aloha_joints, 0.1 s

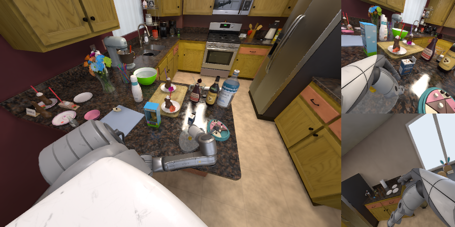R joints 15 100 48 132 -112 100 -52, 442 -396 667, 89 20 -42, 27 -95 13, 104, tips 9 -10 133, 25 112 135, 7 113 135, -11 113 131. L joints 10 12 -37 104 -40 -100 140, 575 231 84, 70 4 -71, 6 -100 1, 10, tips 15 -32 135, 16 -69 136, 7 -47 80, -11 -43 71. Torso joints 914. Base. Head 43 45. Camera 112 53 700, 51 48 -71, 69 -73 0
[0.170, 0.213, -0.650, 1.817, -0.705, -1.749, 2.444, 0.09, 0.015, -0.032, 0.135, 0.016, -0.069, 0.136, 0.007, -0.047, 0.080, -0.011, -0.043, 0.071, 0.254, 1.743, 0.833, 2.305, -1.956, 1.745, -0.904, 1.00, 0.009, -0.010, 0.133, 0.025, 0.112, 0.135, 0.007, 0.113, 0.135, -0.011, 0.113, 0.131, 0.914, 0.000, 0.000, 0.000, 0.757, 0.792]

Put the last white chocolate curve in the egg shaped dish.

[0.033, 0.250, -0.605, 1.954, -0.742, -1.718, 2.378, 0.09, 0.015, -0.032, 0.135, 0.016, -0.069, 0.136, 0.006, -0.047, 0.080, -0.011, -0.043, 0.071, 0.253, 1.741, 0.834, 2.306, -1.957, 1.747, -0.905, 1.00, 0.009, -0.010, 0.133, 0.025, 0.112, 0.135, 0.007, 0.113, 0.135, -0.011, 0.113, 0.131, 0.915, 0.000, 0.000, 0.000, 0.756, 0.792]
